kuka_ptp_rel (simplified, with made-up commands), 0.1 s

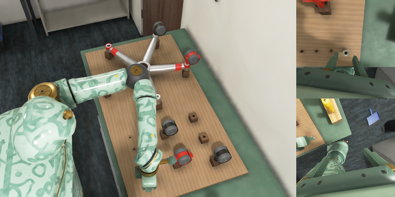R joints 122 60 -71 131 -111 141 -157, 332 -244 306, 0 0 -100, 0 -100 0, 110. L joints 106 14 -103 111 118 -94 120, 401 10 79, 1 1 -100, -8 -100 -1, 44. Torso joints 253. Base. Camera 324 -441 1189, 10 60 -80, 99 -15 1

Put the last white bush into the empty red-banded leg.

L: PTP_REL {A1 -0.91, A2 -0.33, A3 -0.53, A4 -0.26, A5 -1.28, A6 0.55, A7 0.06}
